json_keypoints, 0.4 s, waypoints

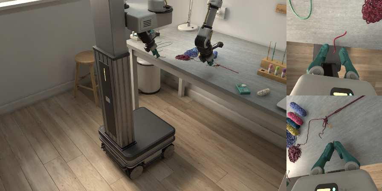R 287 -359 812, 56 7 -82, -12 -98 -17, 0. L 186 -3 778, 46 -6 -88, -13 -99 0, 27. Camera -835 -1164 1456, 52 66 -54, 78 -63 -3
{"right": {"points": [219.5, -368.2, 910.3, 288.3, -349.6, 813.3, 285.9, -369.1, 809.9]}, "left": {"points": [130.3, 3.9, 884.1, 182.7, -26.6, 777.9, 189.0, 20.0, 778.1]}}

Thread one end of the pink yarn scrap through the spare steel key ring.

{"right": {"points": [237.8, -374.4, 876.5, 294.3, -364.3, 770.7, 294.4, -384.5, 770.7]}, "left": {"points": [130.5, 4.2, 884.2, 183.0, -26.3, 778.1, 189.3, 20.3, 778.2]}}
